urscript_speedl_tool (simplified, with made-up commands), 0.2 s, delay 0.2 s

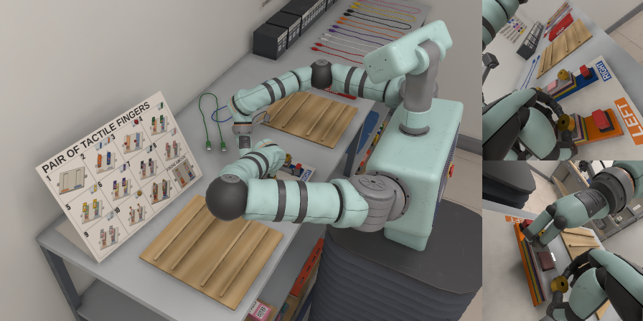R 30 942 983, 0 100 1, 4 1 -100, 9, tips 14 23 90, 15 53 91, 5 37 59. L 101 942 944, 0 100 -1, -9 -1 -100, 8, tips 13 -24 90, 17 -54 91, 5 -36 59. Base. Camera 1847, 1 68 74, 100 -1 0

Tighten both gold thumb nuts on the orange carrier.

right: speedl(in_tool([-0.002, -0.002, 0.003, 0.02, 0.02, 1.61]), a=5)
right: rq_move(255)
right: set_thumb([0.006, 0.017, -0.013])
right: set_index([0.004, -0.015, -0.013])
right: set_middle([0.000, 0.000, -0.008])
left: speedl(in_tool([0.001, -0.007, -0.001, 0.00, -0.01, 1.57]), a=5)
left: rq_move(255)
left: set_thumb([0.000, 0.000, 0.000])
left: set_index([0.000, 0.000, 0.000])
left: set_middle([0.000, -0.001, -0.008])
set_base([0.000, 0.000, 0.00])
